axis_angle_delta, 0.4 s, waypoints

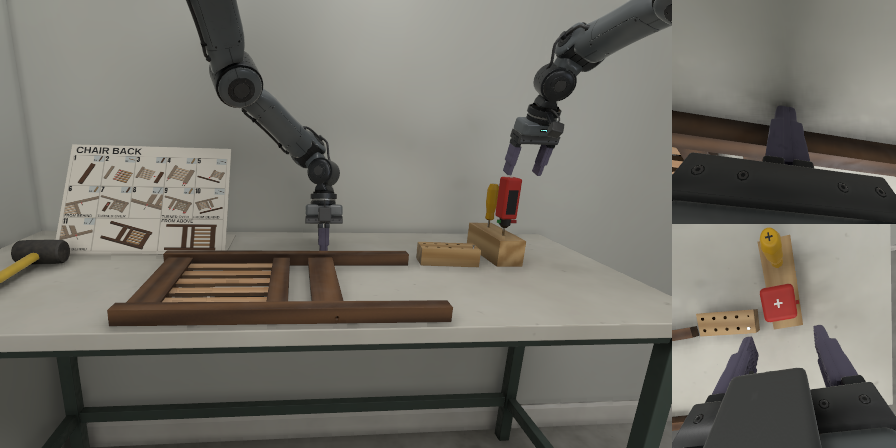R 605 -259 253, 28 16 -95, 51 -86 0, 66. L 415 188 19, -22 -13 -97, 50 -86 0, 0. Base. Camera -477 -239 349, 89 39 -25, 41 -91 4

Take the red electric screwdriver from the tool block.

right position: 4.0 2.3 -9.3; rotation: 0.01 0.19 -0.98 0.5
left position: 0.0 0.0 0.0
base: 0.0 0.0 0.0
